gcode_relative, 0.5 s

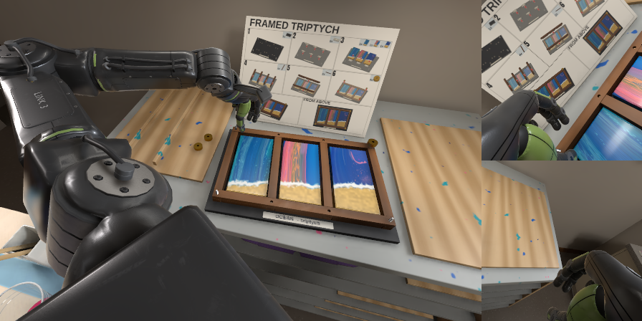R 442 -265 211, -1 0 -100, 100 1 -1, 28, tips 15 25 124, 24 68 126, 6 69 125, -10 40 66, -21 39 60. L 400 412 88, 1 0 -100, -96 -29 -1, 35, tips 15 -22 124, 24 -72 125, 6 -72 125, -10 -40 66, -22 -40 59. Base. Head 49 50. Camera 71 59 497, 42 49 -77, 76 -65 0

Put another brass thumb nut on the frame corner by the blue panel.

T1 G91 G1 X-1.0 Y0.1 Z0.4 A0.0 B0.0 C0.0 S28.5
T2 G91 G1 X-72.7 Y78.2 Z-12.9 A0.0 B0.0 C-6.8 S35.3
